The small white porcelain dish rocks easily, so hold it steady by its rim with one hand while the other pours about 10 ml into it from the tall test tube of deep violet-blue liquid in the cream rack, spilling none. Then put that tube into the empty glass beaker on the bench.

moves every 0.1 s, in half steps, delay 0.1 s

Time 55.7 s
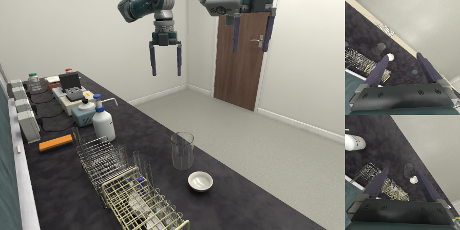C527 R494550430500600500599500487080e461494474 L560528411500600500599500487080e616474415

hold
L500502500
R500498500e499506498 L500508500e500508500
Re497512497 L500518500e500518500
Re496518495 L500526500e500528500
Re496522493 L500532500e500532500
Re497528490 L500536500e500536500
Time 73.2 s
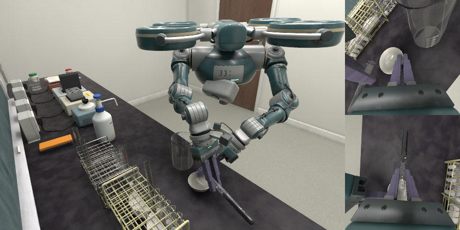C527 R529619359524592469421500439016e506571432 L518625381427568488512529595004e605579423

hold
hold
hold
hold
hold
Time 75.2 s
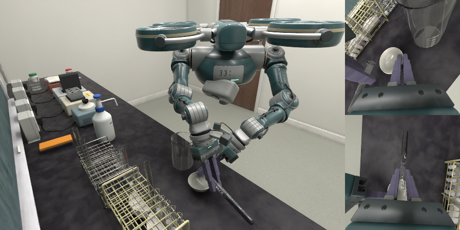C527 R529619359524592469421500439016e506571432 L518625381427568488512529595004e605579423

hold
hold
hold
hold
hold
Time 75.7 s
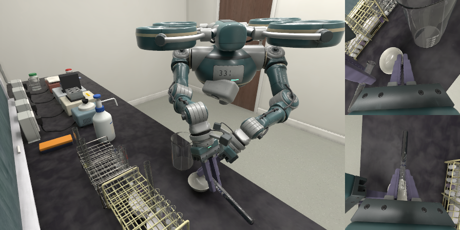C527 R529619359524592469421500439016e506571432 L518625381427568488512529595004e605579423

hold
hold
hold
hold
hold
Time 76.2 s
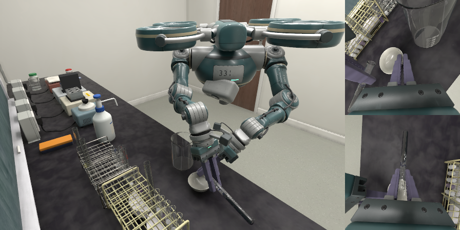C527 R529619359524592469421500439016e506571432 L518625381427568488512529595004e605579423

hold
hold
hold
hold
hold
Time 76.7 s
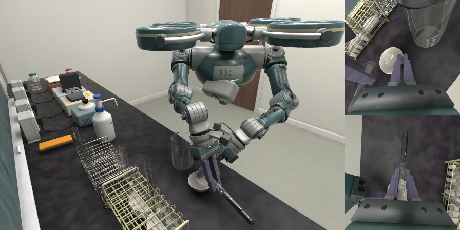C527 R529619359524592469421500439016e506571432 L518625381427568488512529595004e605579423

hold
hold
hold
hold
hold
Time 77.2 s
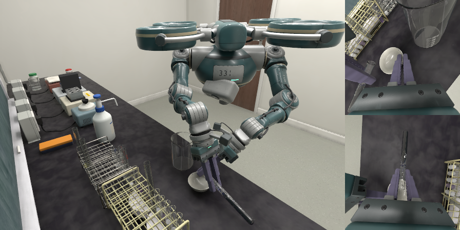C527 R529619359524592469421500439016e506571432 L518625381427568488512529595004e605579423

hold
hold
hold
hold
hold
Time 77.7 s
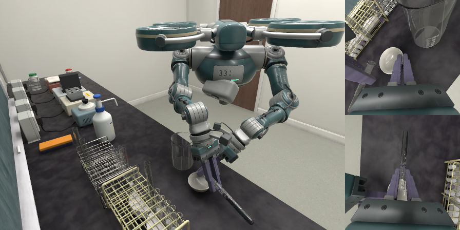C527 R529619359524592469421500439016e506571432 L518625381427568488512529595004e605579423

hold
hold
hold
hold
hold
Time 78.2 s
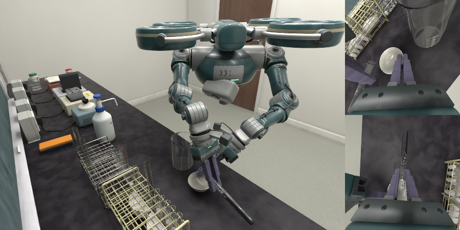C527 R529619359524592469421500439016e506571432 L518625381427568488512529595004e605579423

hold
hold
hold
hold
hold
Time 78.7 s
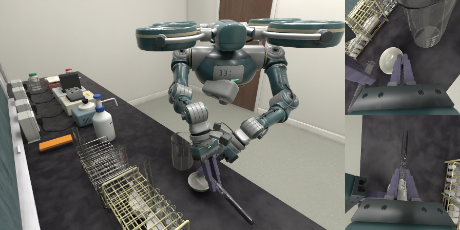C527 R529619359524592469421500439016e506571432 L518625381427568488512529595004e605579423

hold
hold
hold
hold
hold
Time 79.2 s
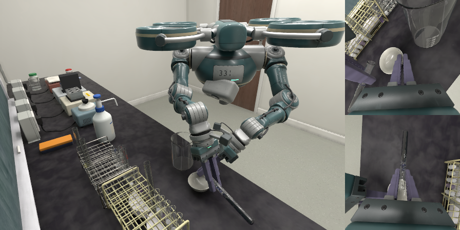C527 R529619359524592469421500439016e506571432 L518625381427568488512529595004e605579423

hold
hold
hold
hold
hold
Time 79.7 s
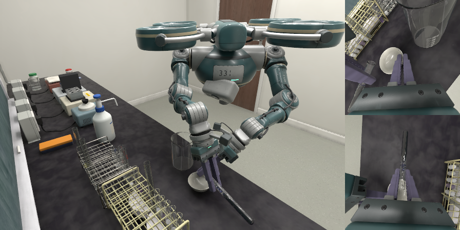C527 R529619359524592469421500439016e506571432 L518625381427568488512529595004e605579423

hold
hold
hold
hold
hold
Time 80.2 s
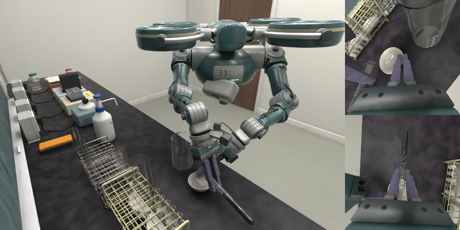C527 R529619359524592469421500439016e506571432 L518625381427568488512529595004e605579423

hold
hold
hold
hold
hold
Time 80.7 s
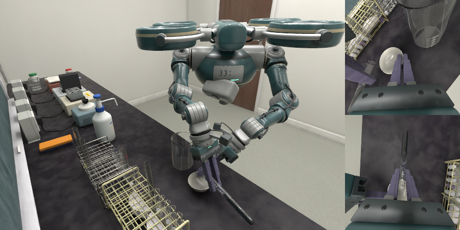C527 R529619359524592469421500439016e506571432 L518625381427568488512529595004e605579423

hold
hold
hold
hold
hold
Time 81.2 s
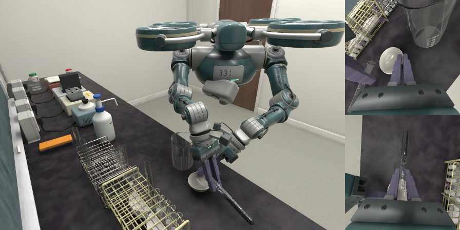C527 R529619359524592469421500439016e506571432 L518625381427568488512529595004e605579423

hold
hold
hold
hold
hold
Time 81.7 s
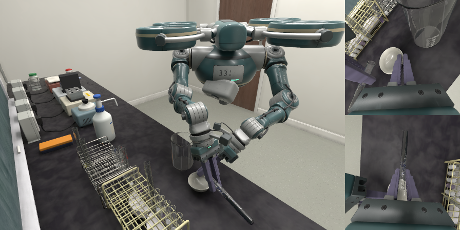C527 R529619359524592469421500439016e506571432 L518625381427568488512529595004e605579423

hold
hold
hold
hold
hold
